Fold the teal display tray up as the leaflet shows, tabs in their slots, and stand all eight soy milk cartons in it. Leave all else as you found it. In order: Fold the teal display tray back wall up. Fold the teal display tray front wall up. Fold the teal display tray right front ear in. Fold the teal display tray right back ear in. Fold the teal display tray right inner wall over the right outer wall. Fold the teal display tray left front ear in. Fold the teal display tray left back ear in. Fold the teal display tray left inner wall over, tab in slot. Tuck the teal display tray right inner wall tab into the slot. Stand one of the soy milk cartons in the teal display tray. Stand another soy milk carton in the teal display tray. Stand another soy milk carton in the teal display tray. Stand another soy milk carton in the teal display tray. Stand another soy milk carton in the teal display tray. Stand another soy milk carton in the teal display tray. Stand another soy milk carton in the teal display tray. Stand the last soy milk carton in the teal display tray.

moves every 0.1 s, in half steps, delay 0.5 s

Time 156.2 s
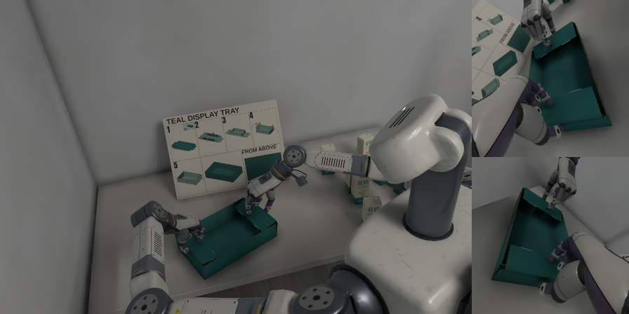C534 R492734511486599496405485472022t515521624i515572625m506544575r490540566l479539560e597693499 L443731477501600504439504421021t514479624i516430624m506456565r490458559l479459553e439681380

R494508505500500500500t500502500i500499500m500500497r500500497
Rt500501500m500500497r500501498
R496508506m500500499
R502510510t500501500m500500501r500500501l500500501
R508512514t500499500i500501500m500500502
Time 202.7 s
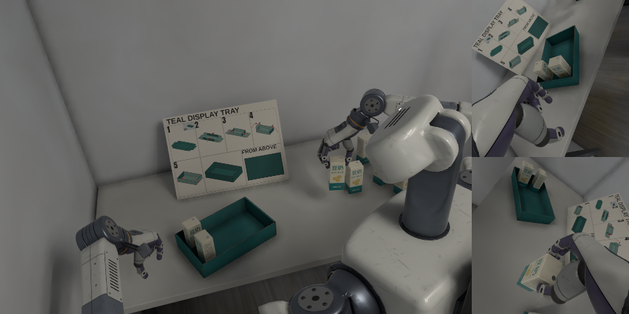C534 R551701524501600500401501512042t515517624i524573625m506573625r490542556l478541551e649661497 L423705437500600500457500410031t515485625i515422625m506456574r490460566l478461560e434666340

R360500463503538501500e348488514
R361500465501538502500e346490500 Le500504500
R363500464500538500500e347492487
R361498465500538500500e341490469
R363500464502536499500e339492455
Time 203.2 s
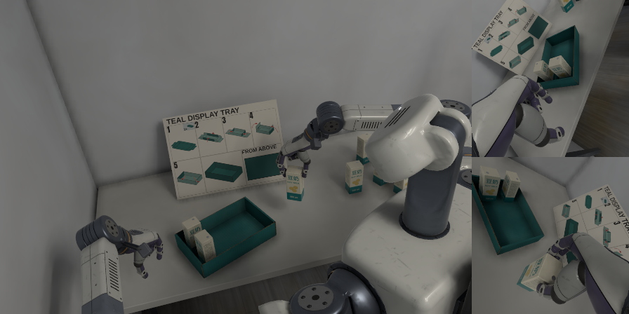C534 R517701515500600499409501541042t515517624i524573625m506573625r490542556l478542551e618660507 L423705438500600500457500410031t515485625i515422625m506456574r490460566l478461560e434666340

R361502465502536499500e340494439
R363510464502536499500e345498421
R382532468500532500500e370510418
R417562476e411526435
R456582489503508501500
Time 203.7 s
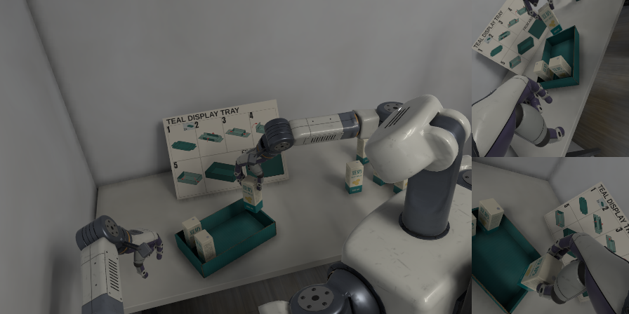C534 R483701506500600499426500567042t515517624i524573625m506573625r490542556l478542551e580658503 L423705438500600500457500410031t515485625i515422625m506456574r490460566l478461560e434667340

R485584500
R499572503t503522496r500501500
R502554504
R502532499
R500514500
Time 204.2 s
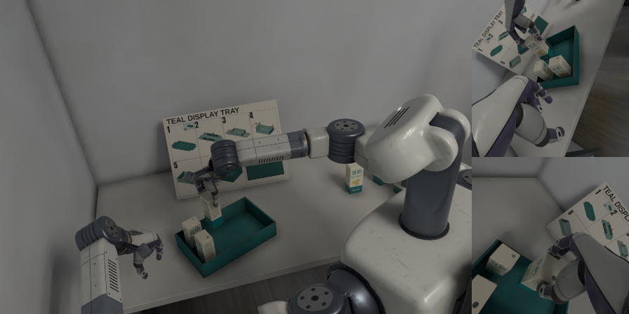C534 R455709499500600499443501582042t515517624i524573625m506573625r490542556l478542551e552662487 L423705437500600500457500410031t515485625i515422625m506456574r490460566l478461560e434667340

hold
hold
hold
Rt501516497i499492498m500492498
R502502499t500506499i500497499m500497499
